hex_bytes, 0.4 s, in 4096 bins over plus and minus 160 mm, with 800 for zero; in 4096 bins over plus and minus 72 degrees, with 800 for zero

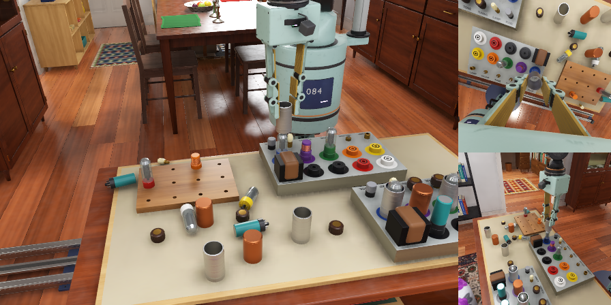R 122 403 886, 0 100 0, -95 0 -32, 38. Base. Camera 617, -2 52 86, 100 3 0

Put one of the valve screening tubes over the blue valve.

7FE7FF8417F9801807D50800800800
